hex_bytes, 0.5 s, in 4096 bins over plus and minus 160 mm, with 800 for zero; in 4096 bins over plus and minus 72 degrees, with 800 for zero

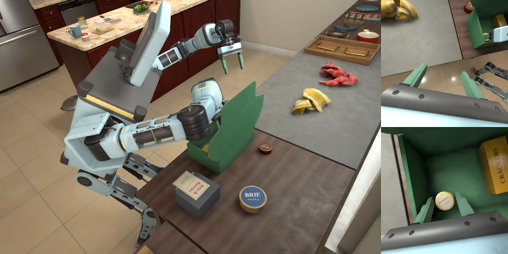R 78 755 891, 27 93 -23, -63 -1 -77, 52. L 164 608 1170, 19 88 -43, -91 0 -41, 82. Base. Camera 803, -6 64 77, 99 10 0

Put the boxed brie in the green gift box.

9328DD5558167FF7CC875800800800800800800412800800800
